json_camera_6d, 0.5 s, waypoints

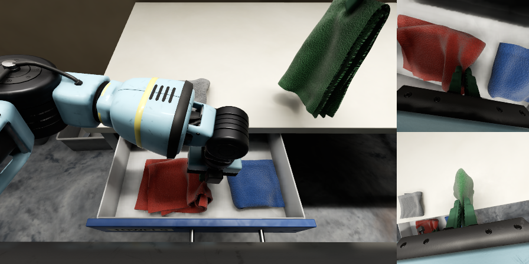R 277 -224 323, -1 22 98, 100 0 1, 8. L 18 117 490, -16 55 82, 99 10 12, 8. Base. Head 0 56. Camera 1205, 0 -56 -83
{"right": {"position": [0.277, -0.224, 0.323], "rotation": [-0.004, -0.976, 0.218, 1.000, -0.003, 0.006], "gripper": 0.008}, "left": {"position": [0.018, 0.117, 0.490], "rotation": [0.016, -0.829, 0.560, 0.988, 0.100, 0.121], "gripper": 0.008}, "base": [0.000, 0.000, 0.000], "head": [0.001, 0.976]}

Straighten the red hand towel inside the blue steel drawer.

{"right": {"position": [0.277, -0.224, 0.322], "rotation": [-0.005, -0.976, 0.218, 1.000, -0.004, 0.006], "gripper": 0.004}, "left": {"position": [-0.025, 0.088, 0.447], "rotation": [0.016, -0.829, 0.559, 0.985, 0.108, 0.132], "gripper": 0.004}, "base": [0.000, 0.000, 0.000], "head": [0.003, 0.977]}
